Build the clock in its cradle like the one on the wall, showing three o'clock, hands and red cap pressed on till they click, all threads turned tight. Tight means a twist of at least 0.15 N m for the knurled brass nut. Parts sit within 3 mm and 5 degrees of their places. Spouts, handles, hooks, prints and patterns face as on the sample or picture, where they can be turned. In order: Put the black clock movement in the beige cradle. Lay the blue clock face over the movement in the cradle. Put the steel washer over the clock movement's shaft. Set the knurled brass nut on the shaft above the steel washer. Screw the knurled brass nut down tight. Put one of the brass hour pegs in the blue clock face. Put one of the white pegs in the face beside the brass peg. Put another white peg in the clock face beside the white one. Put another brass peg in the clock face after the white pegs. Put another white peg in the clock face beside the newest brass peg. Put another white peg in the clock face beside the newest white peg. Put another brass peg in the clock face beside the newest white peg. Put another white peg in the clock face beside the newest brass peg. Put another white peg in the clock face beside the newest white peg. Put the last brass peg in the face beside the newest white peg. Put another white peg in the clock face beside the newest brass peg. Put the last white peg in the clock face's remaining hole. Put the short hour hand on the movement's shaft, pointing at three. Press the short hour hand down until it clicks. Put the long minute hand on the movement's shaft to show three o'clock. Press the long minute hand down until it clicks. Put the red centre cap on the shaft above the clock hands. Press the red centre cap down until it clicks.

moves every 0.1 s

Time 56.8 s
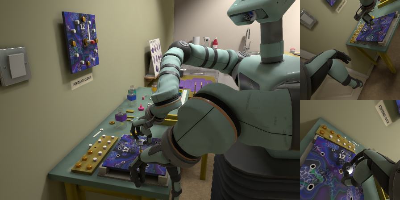C519 R489591399500600500428500569014t514520591i514556591m505538553e527521450 L500570325500600500581500442066t512500604i517421605m503421605e586516286

hold
hold
R501501503
R501503504
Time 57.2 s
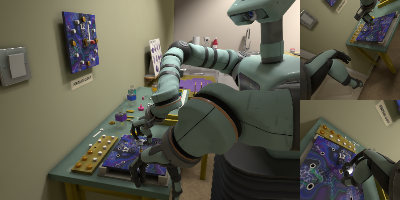C519 R490591399500600500427500569014t514520591i514556591m505538553e527521450 L501570325500600500581500442066t512500604i517421605m503421605e586516286

R501506503
R501509502
R501511501
R501510501
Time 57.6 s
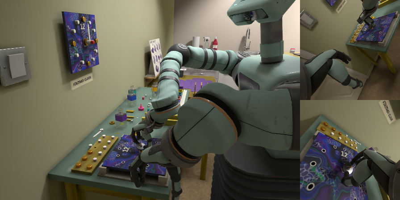C519 R489596400500600500427500569014t514520591i514556591m505538553e526524450 L500570325500600500581500442066t512500604i517421605m503421605e586516286

R501508501
R502506501
R502503501
R501501501
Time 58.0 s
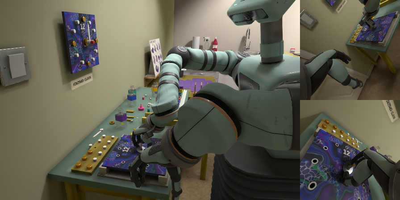C519 R490599400500600500427500569014t514520591i514556591m505538553e526526450 L500570325500600500581500442066t512500604i517421605m503421605e586516286

hold
R501499501
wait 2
Rt500506497i501496499
R501498501500501500500t500502499i500499500
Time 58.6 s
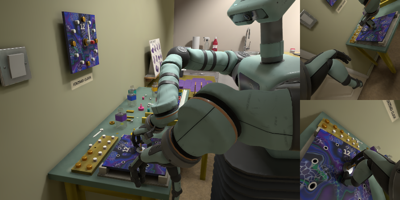C519 R489599400500600500427500569014t514520591i515557591m505538553e526527450 L501570325500600500581500442066t512500604i517421605m503421605e586516286

Rt500499500i500501500
R502498501500500500500t500498500
Rt500497500i500501500
R501497501t500497500i500502500
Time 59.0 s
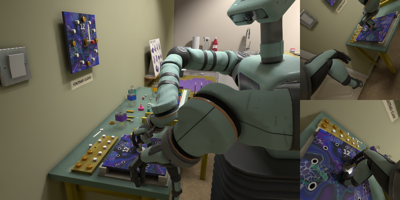C519 R490599400500600500428500569017t514518591i514558591m505538553e526526450 L500570325500600500581500442066t512500604i517421605m503421605e586516286

R501491503500499500500t499497500i499504500
R502483507500497500500m500499502e498492511
R504475521500490500500m500500505
R506470536500484500500t500500499m500500505
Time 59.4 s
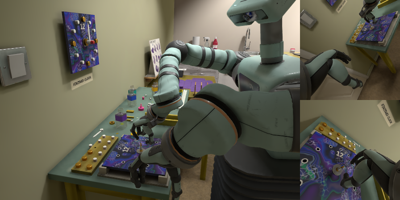C519 R490591406500600500421500561021t513516591i514562592m505537556e525521457 L500570325500600500581500442066t512500604i517421605m503421605e586517286

R507468544500480500500t500501499m500500505
R505470546500479500500m500500505
R495479547500479500500m500499504
R485488549501479499500
